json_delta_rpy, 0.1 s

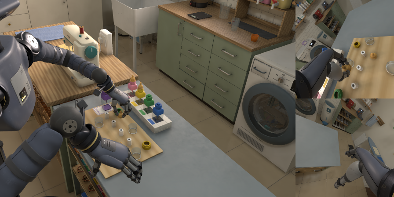R 474 -385 378, 0 0 -100, 100 0 0, 96, tips 15 -12 123, 21 106 124, 4 106 125, -13 107 122, -28 104 102. L 477 197 127, 0 0 -100, -97 22 0, 18, tips 15 -29 124, 24 -61 125, 6 -62 125, -10 -40 61, -21 -39 56. Base. Camera 507 -902 987, 7 82 -57, 100 -6 4

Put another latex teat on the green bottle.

{"left": {"position": {"x": 17.4, "y": 15.6, "z": 8.2}, "rotation": {"roll": 0.0, "pitch": 0.2, "yaw": 1.5}, "grip": 0.03, "middle": {"middle_x": 0.0, "middle_y": 1.0, "middle_z": -0.2}, "ring": {"ring_x": 0.0, "ring_y": -1.0, "ring_z": -1.0}}}
